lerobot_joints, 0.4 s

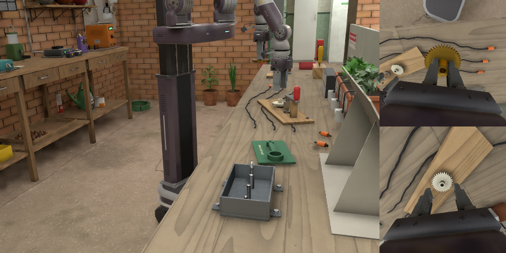R joints -11 63 15 69 0 33 10, 534 -100 103, 0 0 -100, 0 100 0, 52. L joints -20 24 26 119 1 10 27, 339 88 201, 0 -1 -100, -14 99 -1, 23. Torso joints 843. Base. Camera 1198 -1507 416, -61 73 -30, 77 63 -4
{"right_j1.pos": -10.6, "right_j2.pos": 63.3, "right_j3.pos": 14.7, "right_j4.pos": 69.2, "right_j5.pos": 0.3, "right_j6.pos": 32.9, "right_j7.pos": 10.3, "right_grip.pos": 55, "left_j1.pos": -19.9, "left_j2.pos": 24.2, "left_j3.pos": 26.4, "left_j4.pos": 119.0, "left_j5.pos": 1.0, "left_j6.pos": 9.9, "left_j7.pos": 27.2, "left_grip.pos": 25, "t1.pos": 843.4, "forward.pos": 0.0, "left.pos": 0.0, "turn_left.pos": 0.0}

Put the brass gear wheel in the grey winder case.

{"right_j1.pos": -10.3, "right_j2.pos": 65.2, "right_j3.pos": 14.4, "right_j4.pos": 67.6, "right_j5.pos": 0.3, "right_j6.pos": 33.0, "right_j7.pos": 9.5, "right_grip.pos": 42, "left_j1.pos": -19.9, "left_j2.pos": 24.0, "left_j3.pos": 26.3, "left_j4.pos": 119.1, "left_j5.pos": 1.0, "left_j6.pos": 10.1, "left_j7.pos": 27.2, "left_grip.pos": 14, "t1.pos": 843.5, "forward.pos": 0.0, "left.pos": 0.0, "turn_left.pos": 0.0}
